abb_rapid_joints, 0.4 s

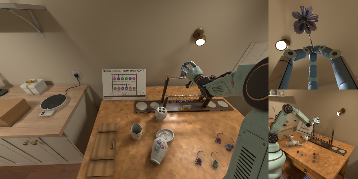R joints 24 22 107 -37 -55 -23, 678 -166 398, 99 10 7, -12 76 63, 0, tips 0 -8 146, 7 4 147, -7 4 147. Torso joints 318. Base. Camera 55 207 684, 79 -3 -61, -4 -100 0
MoveAbsJ [24.1,21.8,106.9,-37.2,-54.6,-22.6], vmax, fine, tool0;
g_MoveTo 0.2;
Set_thumb [0.0,-8.2,146.3];
Set_index [7.5,3.5,146.5];
Set_middle [-7.0,3.7,146.5];
Set_torso [318.4];
Set_base [0.0,0.0,0.0];

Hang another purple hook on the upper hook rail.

MoveAbsJ [22.0,31.3,96.1,-35.6,-55.2,-20.9], vmax, fine, tool0;
g_MoveTo 0.0;
Set_thumb [0.0,-5.6,145.3];
Set_index [3.5,2.5,144.5];
Set_middle [-4.0,0.7,144.5];
Set_base [0.1,-0.1,0.0];
